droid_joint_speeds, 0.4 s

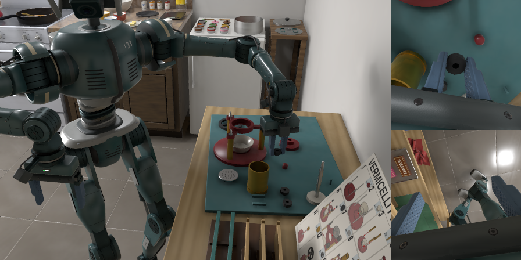R joints 107 68 -108 115 -85 86 -88, 404 -312 1014, 0 -1 -100, -72 -69 1, 96. L joints 85 52 -91 81 -93 84 -1, 529 338 949, 1 1 -100, 49 87 1, 25. Torso joints 432. Base. Camera 1151 -480 1608, -68 53 -50, 62 78 -1

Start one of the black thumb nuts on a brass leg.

[0.01, 0.00, 0.01, 0.00, 0.01, 0.01, 0.00, 0.13, 0.15, 0.23, -0.05, 0.29, 0.06, 0.08, 0.80, 1.00, -0.006, 0.000, 0.000, 0.000]
